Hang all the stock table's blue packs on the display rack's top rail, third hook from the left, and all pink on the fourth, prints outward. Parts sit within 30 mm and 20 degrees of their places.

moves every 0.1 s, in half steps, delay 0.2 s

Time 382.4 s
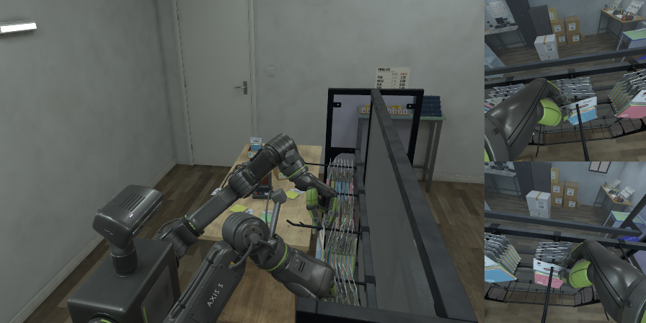C524 R528633398520588543588504452000t515539624i524550625m507551625r490543556l478542551e450640353 L541632452497588453400497501000t515460624i523449625m506448625r490457556l478458551e492639528

hold
hold
R494498500t501507498i499497499m499496498 L493498498t501494498i500503499m500503498e497496503
R490498501t500501500i500499500m500499500 L489498499t500499500i500501500m500501500
R488498501t500498500i500502500m500502500 L488498501t500502500i500498500m500498500
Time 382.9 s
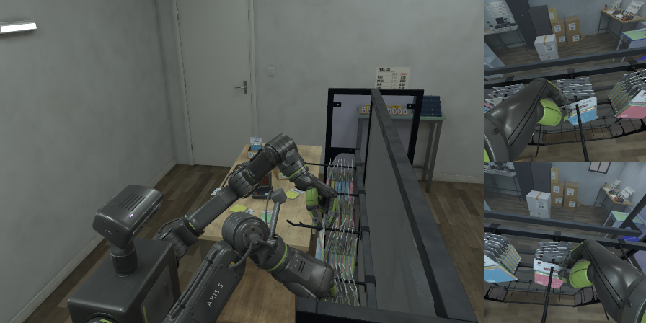C524 R528633398520588543588504452000t515539624i524550625m507551625r490543556l478542551e450640353 L541632452497588453400497501000t515460624i523449625m506448625r490457556l478458551e492638528

R487496499t500496500i500506501m500504500 L488498501t500504500i500497500m500496500
R490490494t500492499i501510499m500510499r500499501l500499501 L491490506t500508500i499491500m500490500r500501501l500501501
R489482488t500489500i500512498m500511500r500499502 L495482514t500510500i500487499m500490500r500503503
R483474482500498500500t500494500i500511498r500498506l501498505 L496474524t500506500i500491500r500502506l501502505
R470470479500496500500t500499501i500506500r500499504l501499504 L486470533501502502500i500496500r500501504l501501504
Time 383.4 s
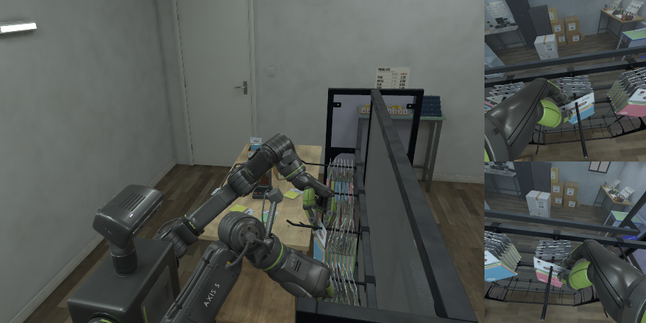C524 R526632397520588543588504452009t515533624i524556626m506558625r490542556l478541551e449639352 L540631453497588453400497501009t515466624i524442626m506441625r490458556l478459551e491637529

R437478489501490504500r500499507e470494479 L451476542501510504500m501499500r500500503
R403490502503484505500l501499503e460502465 L414490543502518506500i500501500r500500502l501501503
R387500511504482507500r500499504e458512459 L395500542500518508500r500500502
R386508513502482508500l500499503e461516461 L392506538500516508500r500500502l500501503
R388512515502484506500r500500501e459516463 L395514534502516508500r500500502
